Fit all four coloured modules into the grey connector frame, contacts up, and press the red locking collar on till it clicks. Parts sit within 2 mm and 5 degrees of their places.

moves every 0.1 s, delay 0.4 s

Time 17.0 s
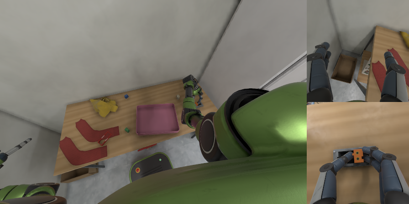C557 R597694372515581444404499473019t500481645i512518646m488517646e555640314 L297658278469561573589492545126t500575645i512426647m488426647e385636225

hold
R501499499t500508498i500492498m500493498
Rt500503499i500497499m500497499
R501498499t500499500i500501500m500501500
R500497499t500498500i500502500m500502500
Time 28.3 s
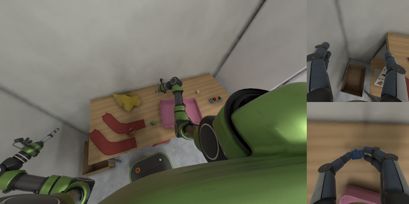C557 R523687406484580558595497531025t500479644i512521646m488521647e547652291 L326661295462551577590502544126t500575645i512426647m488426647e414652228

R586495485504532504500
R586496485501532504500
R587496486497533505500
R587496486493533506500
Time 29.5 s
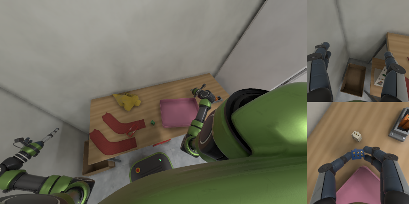C557 R602683392536579549574508433025t500479644i512521646m488521647e554654278 L326662296462551577590502544126t500575645i512426647m488426647e414652229

R548500493491520506500
R532500495494514504500
R518499496
hold
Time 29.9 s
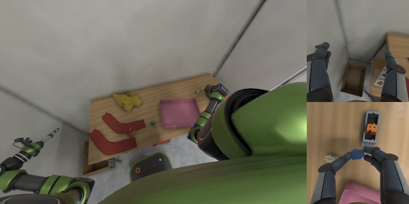C557 R631684387537592517541501409025t500479644i512521646m488521647e569647294 L326661295462551577590502544126t500575645i512426647m488426647e414652228

hold
hold
hold
R500501500
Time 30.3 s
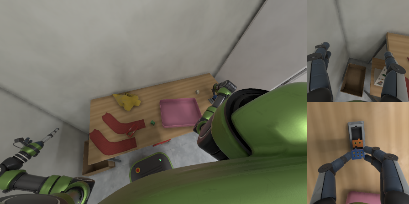C557 R641684385534594506527496404025t500479644i512521646m488521647e574644298 L326661295461551577590502544126t500575645i512426647m488426647e414652228

R500502500
R501504500500500501500
R501504500
R501505500
R500504499
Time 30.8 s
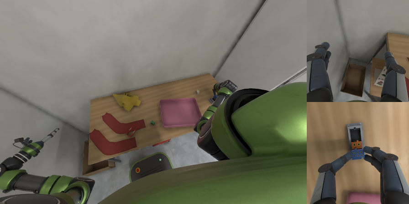C557 R642684385534594505526496404025t500479644i512521646m488521647e574644299 L326661295461551577590502544126t500575645i512426647m488426647e414652228

R500503499
hold
hold
hold
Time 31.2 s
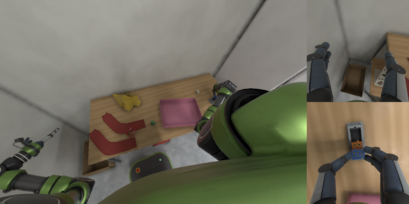C557 R642686386533594505526496404025t500479644i512521646m488521647e574644299 L326661295461551577590502544126t500575645i512426647m488426647e414652228

Rt500511497i500489497m500489496
hold
hold
R499499499
hold
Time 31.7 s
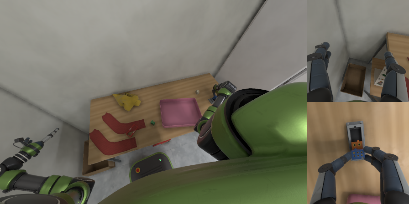C557 R642687386533594505526496404025t500479644i512521646m488521647e574644299 L326661295461551577590502544126t500575645i512426647m488426647e414652228

hold
hold
R500502499501499500500
R501505499501499499500
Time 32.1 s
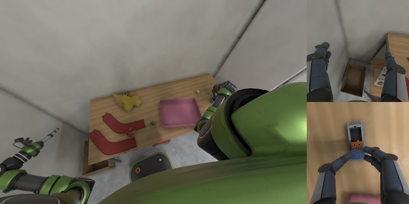C557 R642687386533594505526496404025t500478645i512520646m488520646e574644299 L326661295461551577590502544126t500575645i512426647m488426647e414652228

R501508499
R501510499501499499500
R501511499
R500512498
R500512498
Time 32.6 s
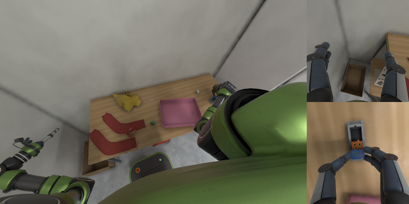C557 R642688386534594506527496404025t500478645i512520646m488520646e574644298 L326661295461551577590502544126t500575645i512426647m488426647e414652228

R499510499
hold
hold
hold
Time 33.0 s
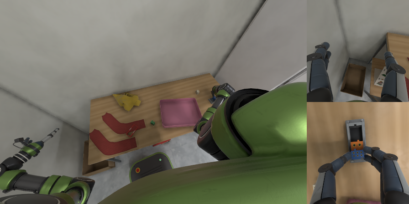C557 R642692385534594507527497404025t500478645i512520646m488520646e574645298 L326661295461551577590502544126t500575645i512426647m488426647e414652228

Rt500509498i500493498m500493498
R500501499t500503499i500498499m500497499
R500500499t500499500i500501500m500501500
R500498499t500498500i500502500m500502500
R499494499t500497500i500503500m500504500
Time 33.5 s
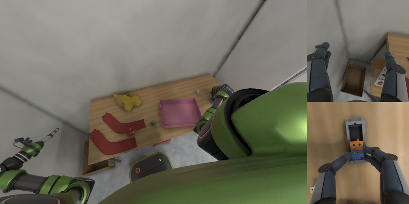C557 R642693386534594507527497404025t500478645i512520646m488520646e574645298 L326662296461551577590502544126t500575645i512426647m488426647e414652229

R496488499499500499500t500496500i500504500m500505500
R485482497496497494500t500493500i500508500m500508500
R470479495491494487500m500507501
R449479489486489480500t500496500
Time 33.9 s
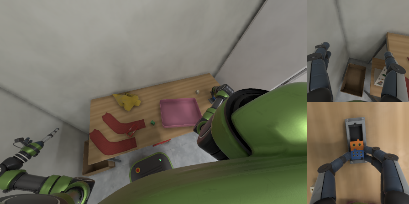C557 R642693385534594507527497404029t500476645i512522646m488522646e573645298 L326661296461551577590502544126t500575645i512426647m488426647e414652228

R433480483483486474500t500498500
R423482475484484474500
R419483469487484476500
R418486464491484483500
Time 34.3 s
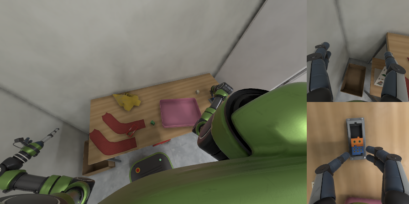C557 R636688385541591503531489405043t500469645i512529646m488529646e567647296 L326661295461551577590502544126t500575645i512426647m488426647e414652228

R418489463494484490500
R418492464496485497500
R417493467496486501500
R416494469496487503500
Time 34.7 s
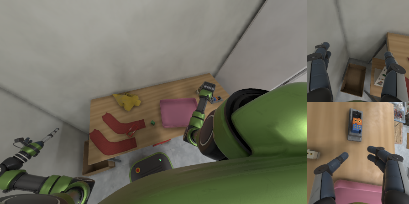C557 R616683379562578498539467414045t500468645i512530646m488531647e556652287 L326662295461551577590502544126t500575645i512426647m488426647e414652228

R416494471496489504500
R416494471496491504500
R416494470497493503500
R416494468498495503500
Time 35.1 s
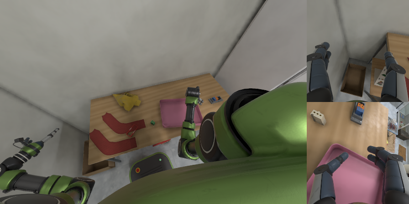C557 R590679368568573505550459424045t500468645i512531646m488531647e547656271 L326662296461551577590502544126t500575645i512426647m488426647e414652229

R417496467499497503500
R418499465501497505500
R418503464503497508500
R420509463505496512500
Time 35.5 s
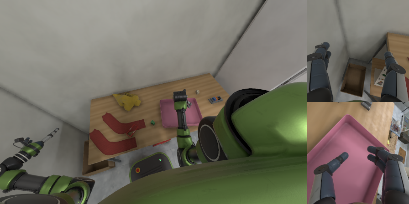C557 R559677359565575510560457432045t500468645i512531646m488531647e546656260 L326662296461551577590502544126t500575645i512426647m488426647e414652229

R422515463506495516500
R427521463506493520500
R432525463505492523500
R442525466503492524500
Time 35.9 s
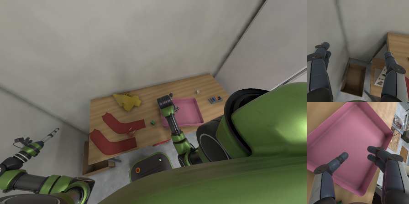C557 R536676349562577513563460434045t500468645i512531646m488531647e548656257 L326662296461551577590502544126t500575645i512426647m488426647e414652229

R452523470501493523500
R466517477500494519500
R477512483499496514500
R487507490499498509500
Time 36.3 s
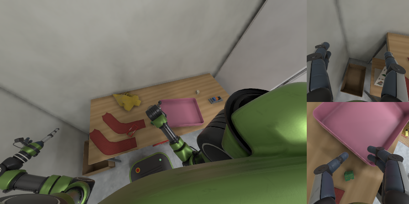C557 R512682339547586523573477436045t500468645i512531646m488531647e554655253 L326662296462551577590502544126t500575645i512426647m488426647e414652229

hold
hold
hold
hold
